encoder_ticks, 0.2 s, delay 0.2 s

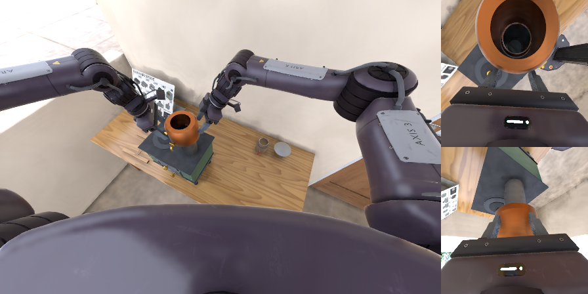R joints 90 14 -100 77 -53 24 56, 510 108 470, -14 55 -83, -97 -24 0, 61. L joints 114 63 -122 109 -61 15 61, 473 246 473, 7 -28 -96, -97 -24 0, 62. Torso joints 919. Base. Camera 126 5 953, 50 2 -87, 4 -100 0
3076,2207,912,2922,1448,2318,2681,61,3345,2761,655,3290,1351,2220,2741,62,919,0,0,2048

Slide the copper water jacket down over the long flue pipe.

3006,2184,892,2886,1507,2292,2646,60,3261,2743,638,3265,1454,2184,2727,60,919,0,0,2048
